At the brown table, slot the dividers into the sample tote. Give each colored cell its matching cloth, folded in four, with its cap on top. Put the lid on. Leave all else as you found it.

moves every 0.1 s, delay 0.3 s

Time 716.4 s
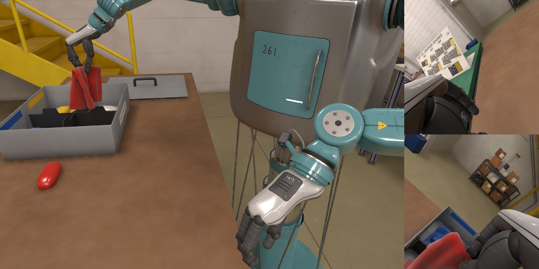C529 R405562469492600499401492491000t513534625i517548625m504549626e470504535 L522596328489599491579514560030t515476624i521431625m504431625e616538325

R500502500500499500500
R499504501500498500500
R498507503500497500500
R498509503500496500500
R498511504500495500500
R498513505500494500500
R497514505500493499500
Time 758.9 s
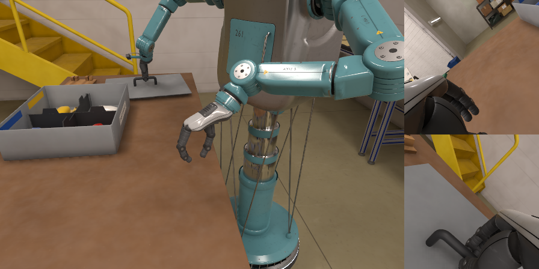C529 R424615616500600501479499598002t515538623i521555626m504556625e473512608 L495596398487599493587514546030t515476624i521431625m504431625e587538380

R500492500
R501493500
R501493500
R500493500499500500500
R500494500
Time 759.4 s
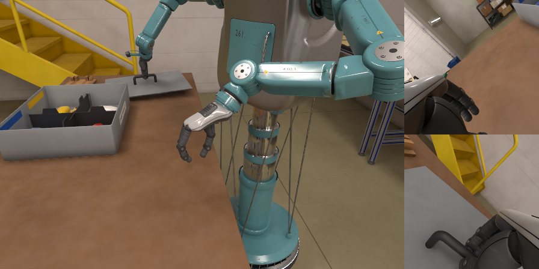C529 R424613615500600501479499598002t514539623i521555626m504556625e474511609 L495596398487599493587514546030t515476624i521431625m504431625e587538380

R500495500t506531484
R500496499
R500496499
hold
hold
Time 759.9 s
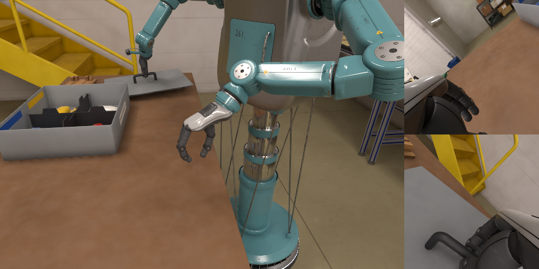C529 R424611615500600500479500598002t514539623i521555626m504556625e475509610 L495596398487599493587514546030t515476624i521431625m504431625e587538380

hold
hold
hold
R501498500
R501500500
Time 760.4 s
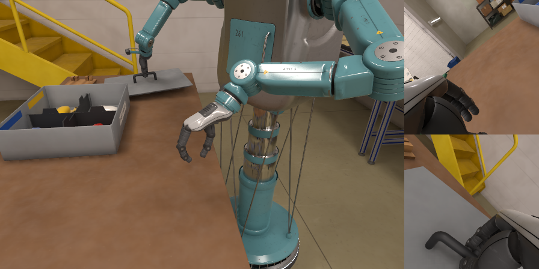C529 R424610615500600500479500598002t514539623i521555626m504556625e475509610 L495596398487599493587514546030t515476624i521431625m504431625e587538380

hold
hold
hold
R500496500500500501500
R500494500t507531484i498475487
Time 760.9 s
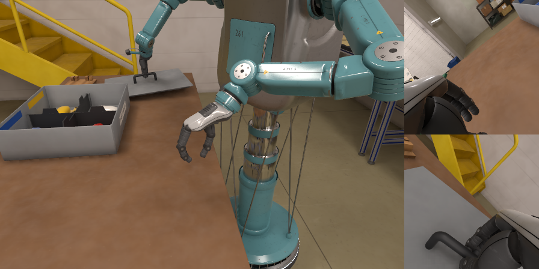C529 R424611615500600500479500598002t514539623i521555626m504556625e475509610 L495596398487599493587514546030t515476624i521431625m504431625e587538380

R500492499501500501500
R501491499501500502500
R501489499500500503500
R501487500500500503500
R501485499500500502500
R500483499500500502500
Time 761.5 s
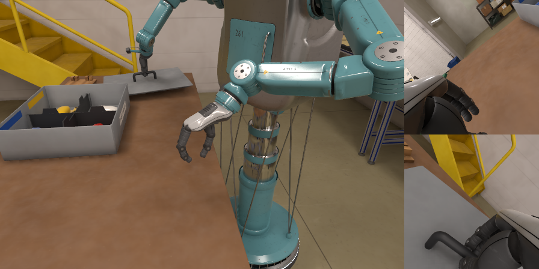C529 R424608615498600500479499598002t515539623i522555625m504556625e476508611 L495596398488599493587514546030t515476624i521431625m504431625e587538380

R500482499501500503500
R500482499
R500483499500499501500
R500483499
R500483499
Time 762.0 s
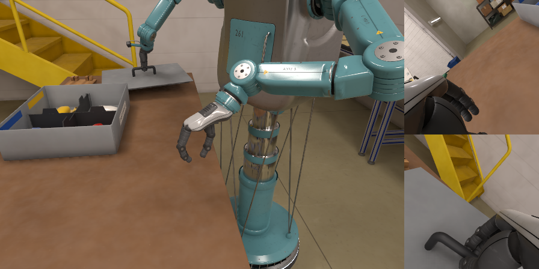C529 R424601615493600501479497598001t515539623i522555625m504556625e480504613 L495596398487599493587514546030t515476624i521431625m504431625e587538380

R501483499
R500482500500499501500
R500482499
R500483499e509497504
R500483498
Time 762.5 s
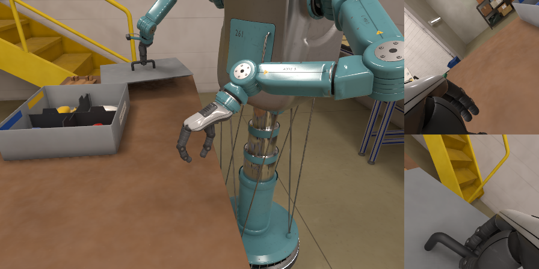C529 R424593615492600501478497598001t515539623i522555625m504555625e483500614 L495596398488599493587514546030t515476624i521431625m504431625e587538380

R500483499500499500500t507530485m500490494
R500483499
R500484499
R500486499
R500488499
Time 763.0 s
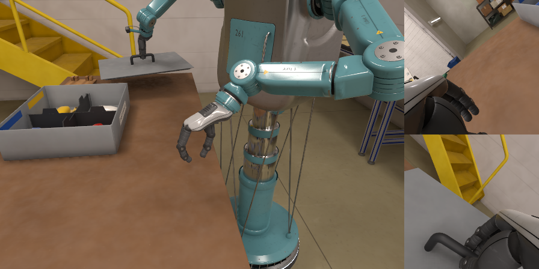C529 R424585614492600501476497597001t515539623i522555625m504555624e488497616 L495596398487599493587514546030t515476624i521431625m504431625e587538380

R500489500500499500500
R500491500
R500493499
hold
hold
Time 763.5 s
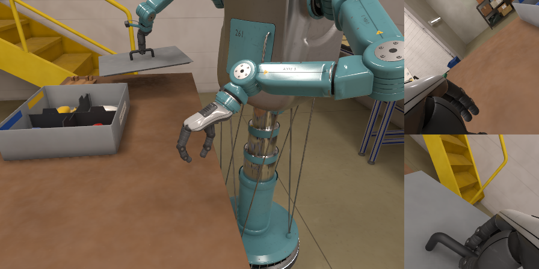C529 R423579614492600501476497597001t515539623i522555625m503555624e490495617 L495596398488599493587514546030t515476624i521431625m504431625e587538380

hold
R500498498
R499498496500499500500
R498498493500497500500
R497498491501497500500
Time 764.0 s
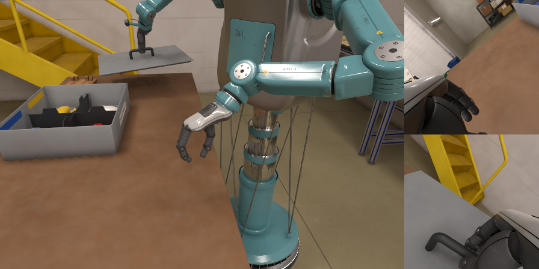C529 R423579614492600500476498597001t515539623i522555625m503555624e491495617 L495596398487599493587514546030t515476624i521431625m504431625e587538380

R496498488500496500500
R495497487500496500500
R494497484500495500500
R494497482500494500500
R493498479500493500500
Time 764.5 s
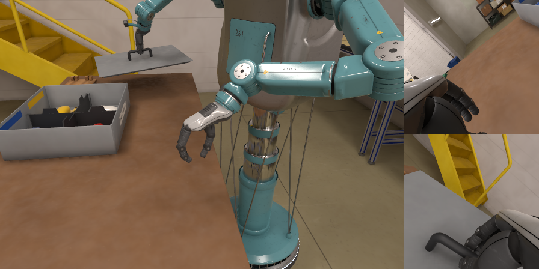C529 R422579609492600500471498596000t515539623i522555625m503554624e489496616 L495596398488599493587514546030t515476624i521431625m504431625e587538380

R492498477500492500500
R491498475500491500500
R490497473500491500500
R489497470500490500500
R488498468500489500500
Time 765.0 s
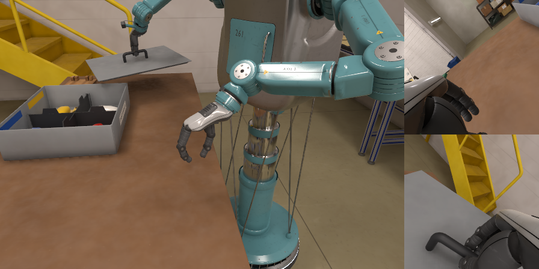C529 R418579599492600499459497591000t515539623i522555625m503554624e485498615 L495596398488599493587514546030t515476624i521431625m504431625e587538380

R488497467500489501500
R488497467500489500500i497474487m501492496
R488497467499489500500
R487498468499489500500
R488498468500489501500
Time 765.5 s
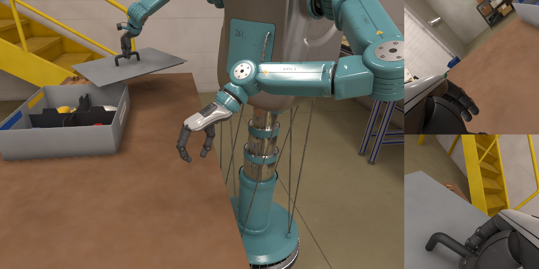C529 R411578583492600498443497582000t515539623i522555625m503554624e478503612 L495596398488599493587514546030t515476624i521431625m504431625e587538380

R488498467500489500500
R488497467500489500500
R488497468500489500500
R488498468500489501500
R488498467500489501500
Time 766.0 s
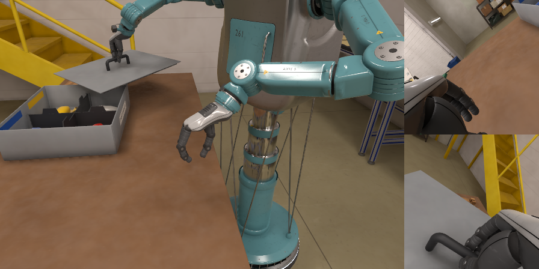C529 R404578566493600496428498569000t515539623i521554626m503554624e471510607 L495596398488599493587514546030t515476624i521431625m504431625e587538380

R488498467499489500500
R488499467499489500500
R489500467500489500500
R489499467500489501500
R488498467500490501500e487507481
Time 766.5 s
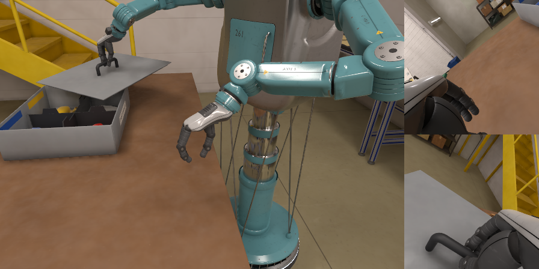C529 R398578549494600495415498553000t515539623i521554626m503554624e463517599 L495596398488599493587514546030t515476624i521431625m504431625e587538380

R488499467500490500500
R489499467500489500500
R489499468499489500500
R489499468499489501500
R489499468500489501500
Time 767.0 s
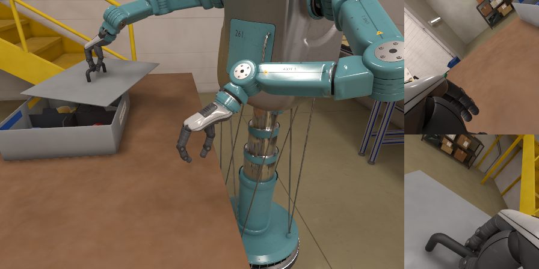C529 R391579532496600494407498536000t515539623i521554626m503554624e456522589 L495596398488599493587514546030t515476624i521431625m504431625e587538380

R489499469500490500500
R490499471500491500500
R491499474500492501500
R492499476500492501500
R493498478499493500500
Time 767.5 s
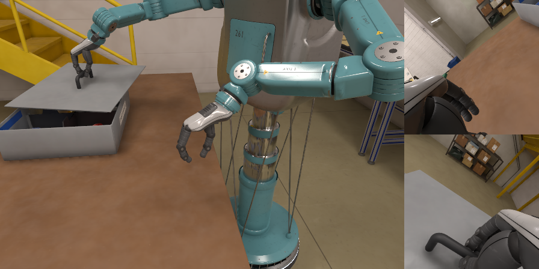C529 R385580515497600493402498518000t515539623i521554626m503554624e451527578 L495596398488599493587514546030t515476624i521431625m504431625e587538380

R493498480499493500500
R494498483500494501500i498474486
R495498486500495501500e497498489
R496498488500496500500e497497490
R497498491500497500500
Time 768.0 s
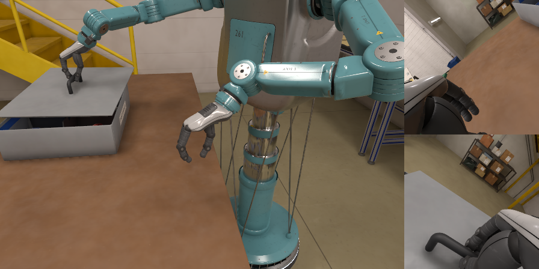C529 R381581503498600492400498504000t515539623i521554626m503554624e448529568 L495596398488599493587514546030t515476624i521431625m504431625e587538380

R498498492
R499498495500499500500
hold
R500498499
hold
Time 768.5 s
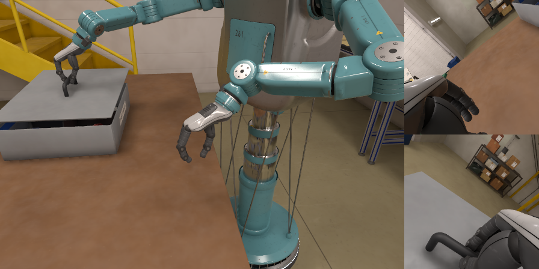C529 R379581498498600493400498498000t515539623i520554625m503553624e446529563 L495596398488599493587514546030t515476624i521431625m504431625e587538380

hold
hold
hold
hold
R500500500500499500500
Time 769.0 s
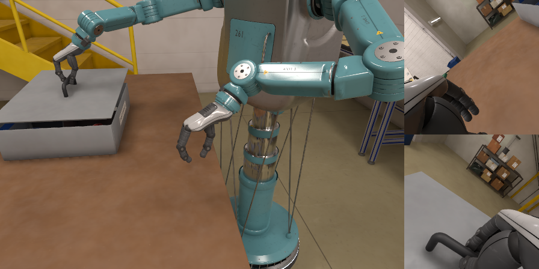C529 R378581497498600493400498498000t515539623i520554625m503553624e446529562 L495596398488599493587514546030t515476624i521431625m504431625e587538380

R500501500
R500501500
R501501500t505529486m501494497
R501502500
R500502500500499500500
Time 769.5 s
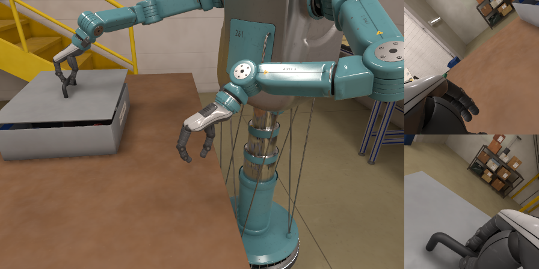C529 R378582497498600493400498497000t515539623i520554625m503553624e446529562 L495596398488599493587514546030t515476624i521431625m504431625e587538380

R499501500
R500500500
R501499500
R501499500
hold
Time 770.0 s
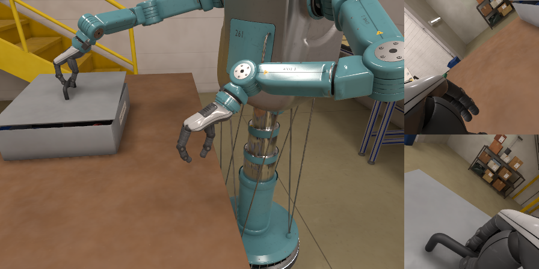C529 R378584497499600492400498496000t515539623i520554625m504554624e447530562 L495596398488599493587514546030t515476624i521431625m504431625e587538380

R500498500
hold
hold
hold
hold
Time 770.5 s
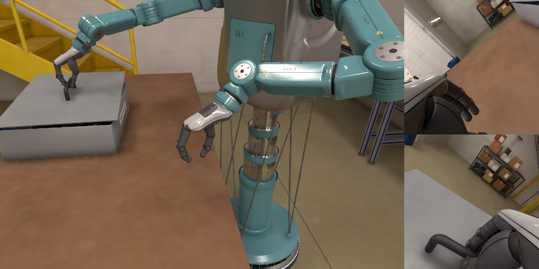C529 R378585497499600493400498496000t514539623i520554625m504554624e447530562 L495596398488599493587514546030t515476624i521431625m504431625e587538380

hold
R500498500500501501500
hold
R500498500500502500500
R500498500
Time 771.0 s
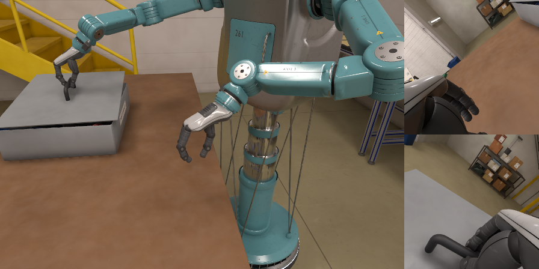C529 R378585497498600493400498496000t514539623i520554625m504554624e447530562 L495596398488599493587514546030t515476624i521431625m504431625e587538380

R500498500500502500500
hold
R501498500500502500500t507529486i499474486
hold
R500498499
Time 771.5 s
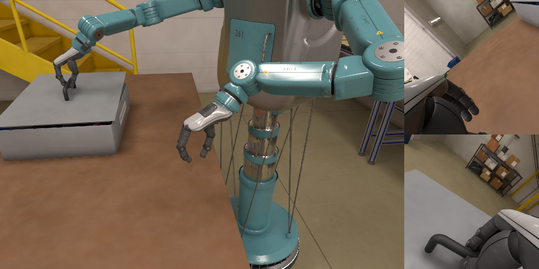C529 R378585497498600493400498500000t514539623i520554625m504554624e447530561 L495596398488599493587514546030t515476624i521431625m504431625e587538380

R500498499500501500500
hold
hold
hold
hold
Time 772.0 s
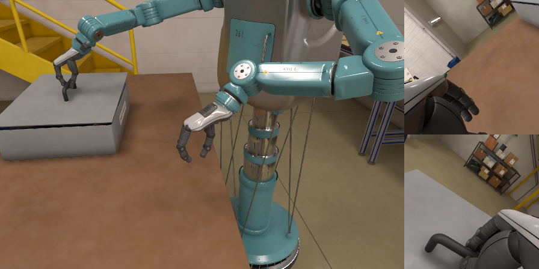C529 R378585497498600493400498502000t515539623i520554625m504554624e447531560 L495596398488599493587514546030t515476624i521431625m504431625e587538380

hold
hold
hold
hold
hold
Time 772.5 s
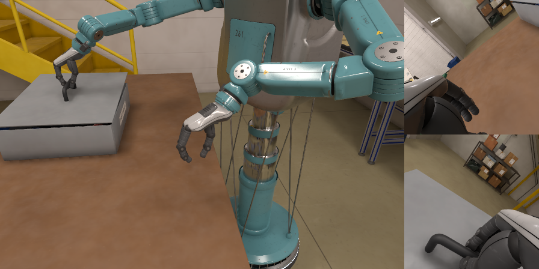C529 R378585497498600493400498502000t515539623i520554625m504554624e447531560 L495596398488599493587514546030t515476624i521431625m504431625e587538380

hold
hold
hold
hold
hold
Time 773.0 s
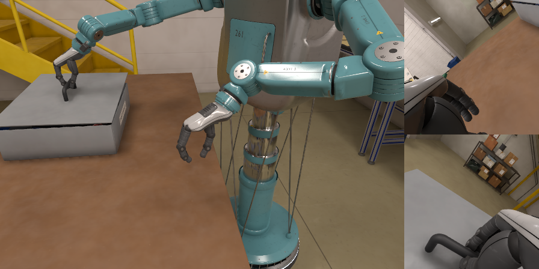C529 R378585497498600493400498502000t515539623i520554625m504554624e447531560 L495596398488599493587514546030t515476624i521431625m504431625e587538380

hold
hold
R501499500
hold
R501500500
R500500500
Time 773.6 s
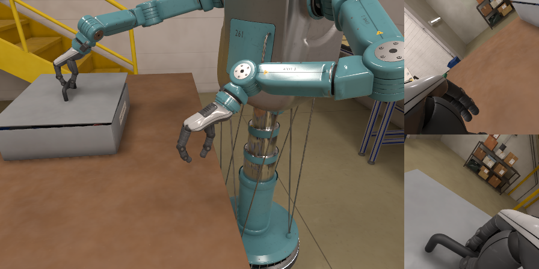C529 R378585497498600493400498502000t515539623i520554625m504554624e447531560 L495596398488599493587514546030t515476624i521431625m504431625e587538380

R500500500
R501500500
R501501500500499500500
R501501500
hold
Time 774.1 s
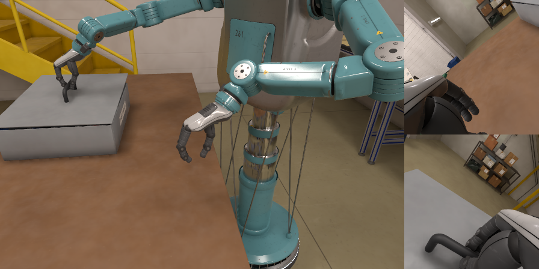C529 R378586497498600493400498502000t515539623i520554625m504554624e447531560 L495596398488599493587514546030t515476624i521431625m504431625e587538380

R501500500
hold
R500499500
R500498500
hold
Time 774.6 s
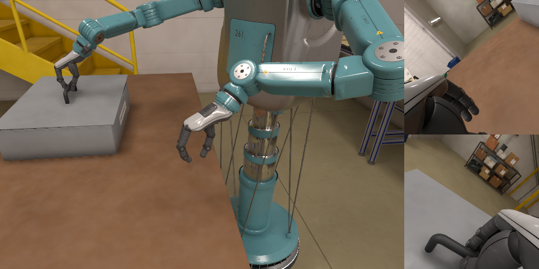C529 R378588497498600493400498501000t515539623i520554625m504554624e447532560 L495596398488599493587514546030t515476624i521431625m504431625e587538380

R501498500
hold
hold
R500498500
hold
R500499499
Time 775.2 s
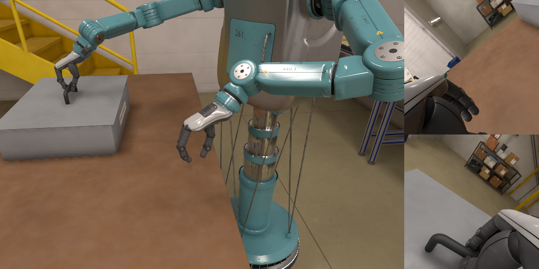C529 R378588497498600493400498501000t515539623i520554625m504554624e447532560 L495596398488599493587514546030t515476624i521431625m504431625e587538380

R501499499499500500500
R501500499
R500500500499500500500
R500500500499500500500
R500500501498500500500t508529486i498473485
R500500501
